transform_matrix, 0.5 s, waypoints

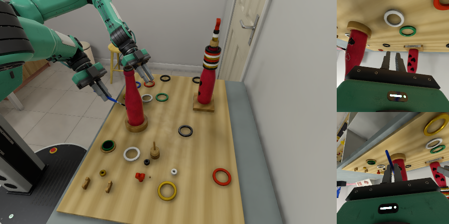R 490 59 108, 58 -33 -74, 50 87 1, 8. L 635 177 120, 60 -51 -61, 65 76 -1, 16. Base. Camera 763 -465 542, -5 73 -69, 100 8 1
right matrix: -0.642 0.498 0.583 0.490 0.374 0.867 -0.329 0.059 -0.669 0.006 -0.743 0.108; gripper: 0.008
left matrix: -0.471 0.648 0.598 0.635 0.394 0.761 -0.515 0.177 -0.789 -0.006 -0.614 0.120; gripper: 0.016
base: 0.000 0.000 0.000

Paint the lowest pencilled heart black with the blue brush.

right matrix: -0.652 0.493 0.576 0.493 0.374 0.870 -0.320 0.049 -0.659 0.007 -0.752 0.106; gripper: 0.000
left matrix: -0.478 0.642 0.599 0.635 0.391 0.766 -0.510 0.177 -0.787 -0.010 -0.617 0.120
base: 0.000 -0.001 0.000
